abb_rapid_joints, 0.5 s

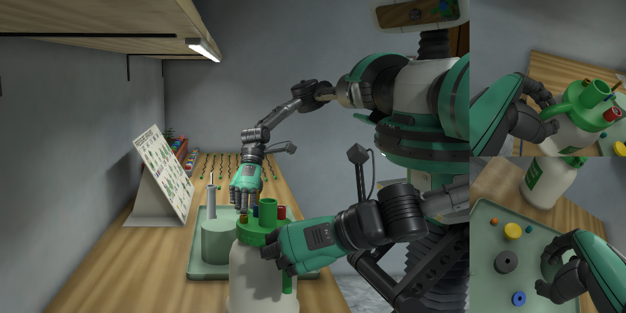R joints 78 74 -95 121 89 -40 -23, 392 -172 99, -1 0 -100, 43 90 -1, 32, tips 15 23 124, 24 70 126, 6 70 125, -10 40 66, -22 39 59. L joints 18 96 -41 125 137 -10 6, 418 211 180, 1 -81 -59, -100 -7 7, 20, tips 15 -29 124, 24 -64 126, 6 -65 125, -10 -41 66, -22 -39 60. Torso joints 283. Base. Camera 622 859 474, -17 -96 -20, -98 17 1
T_ROB_R: MoveAbsJ [77.9,74.0,-94.9,121.3,89.1,-39.8,-23.0], vmax, fine, tool0;
T_ROB_R: g_MoveTo 32.0;
T_ROB_R: Set_thumb [14.9,23.2,123.9];
T_ROB_R: Set_index [23.8,70.1,125.7];
T_ROB_R: Set_middle [6.2,70.3,124.8];
T_ROB_R: Set_ring [-10.0,40.0,66.2];
T_ROB_R: Set_little [-21.7,38.9,59.4];
T_ROB_L: MoveAbsJ [17.7,96.0,-40.8,125.0,136.6,-10.0,6.5], vmax, fine, tool0;
T_ROB_L: g_MoveTo 20.5;
T_ROB_L: Set_thumb [15.0,-29.3,124.3];
T_ROB_L: Set_index [23.7,-64.5,125.5];
T_ROB_L: Set_middle [6.5,-65.2,125.1];
T_ROB_L: Set_ring [-10.3,-40.6,66.0];
T_ROB_L: Set_little [-21.8,-38.8,59.5];
Set_torso [283.2];
Set_base [0.0,0.0,0.0];

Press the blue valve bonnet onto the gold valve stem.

T_ROB_R: MoveAbsJ [72.5,77.1,-95.9,115.8,96.4,-35.7,-38.0], vmax, fine, tool0;
T_ROB_R: g_MoveTo 32.2;
T_ROB_R: Set_thumb [15.0,22.8,123.8];
T_ROB_R: Set_index [23.8,70.6,125.8];
T_ROB_R: Set_middle [6.0,69.9,124.7];
T_ROB_R: Set_ring [-10.1,40.1,66.5];
T_ROB_R: Set_little [-21.4,38.9,59.6];
T_ROB_L: MoveAbsJ [17.8,96.1,-40.9,125.1,136.8,-9.9,6.3], vmax, fine, tool0;
T_ROB_L: g_MoveTo 20.2;
T_ROB_L: Set_thumb [14.9,-29.4,124.3];
T_ROB_L: Set_index [23.7,-64.2,125.5];
T_ROB_L: Set_little [-21.5,-38.7,59.5];
Set_base [0.0,0.1,0.0];
